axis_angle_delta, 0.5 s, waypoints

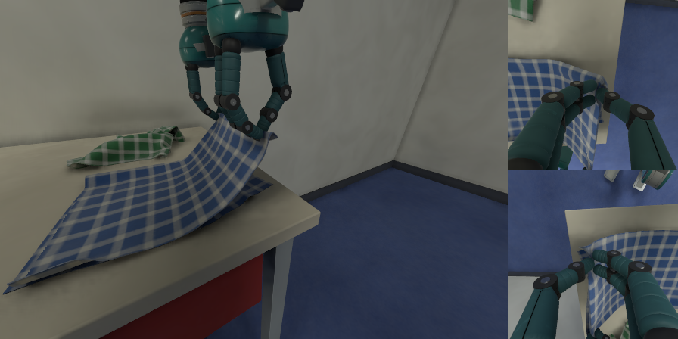R 427 -5 926, 5 -7 -100, -50 86 -9, 0, tips 0 -7 143, 12 7 145, -12 7 145. L 595 88 925, 10 -5 -99, 49 -87 10, 0, tips 0 11 146, 12 -3 147, -12 -4 147. Base. Head 0 26. Camera 193 -1 975, 90 0 -44, 0 -100 0

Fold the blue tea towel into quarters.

right position: -0.1 0.1 0.0; rotation: -0.95 -0.31 -0.10 0.1; gripper: 0.0; thumb: 0.0 0.5 -0.2; index: 0.0 -0.3 -0.1; middle: 0.0 -0.3 -0.2
left position: -0.1 0.2 0.1; thumb: 0.0 -1.2 -0.5; index: 0.0 0.9 -0.4; middle: 0.0 0.8 -0.4
base: 0.5 -0.9 0.0
